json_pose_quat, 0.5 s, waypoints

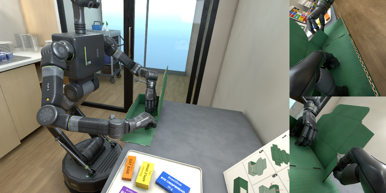R 535 -163 48, 35 58 -74, 38 63 68, 0, tips 14 42 123, 22 48 125, 4 49 125, -13 51 122, -28 53 109. L 447 44 17, 1 -1 -100, -31 95 -1, 59, tips 16 -8 124, 21 -83 126, 4 -83 125, -12 -85 122, -28 -87 109. Base. Camera 737 -852 557, -30 85 -43, 93 35 5
{"right": {"position": [0.535, -0.163, 0.048], "rotation": [0.099, 0.249, 0.898, 0.349], "gripper": 0.000, "thumb": [0.014, 0.042, 0.123], "index": [0.022, 0.048, 0.125], "middle": [0.004, 0.049, 0.125], "ring": [-0.013, 0.051, 0.122], "little": [-0.028, 0.053, 0.109]}, "left": {"position": [0.447, 0.044, 0.017], "rotation": [0.003, -0.159, 0.987, -0.004], "gripper": 0.059, "thumb": [0.016, -0.008, 0.124], "index": [0.021, -0.083, 0.126], "middle": [0.004, -0.083, 0.125], "ring": [-0.012, -0.085, 0.122], "little": [-0.028, -0.087, 0.109]}, "base": [0.000, 0.000, 0.000]}

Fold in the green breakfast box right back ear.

{"right": {"position": [0.497, -0.098, 0.055], "rotation": [0.087, 0.275, 0.911, 0.296], "thumb": [0.018, 0.072, 0.108], "index": [0.020, 0.033, 0.118], "middle": [0.004, 0.042, 0.121], "ring": [-0.013, 0.052, 0.122], "little": [-0.028, 0.054, 0.109]}, "left": {"position": [0.446, 0.045, 0.009], "rotation": [0.002, -0.155, 0.988, -0.010], "gripper": 0.057, "thumb": [0.015, -0.011, 0.124], "ring": [-0.012, -0.084, 0.122], "little": [-0.027, -0.086, 0.109]}}
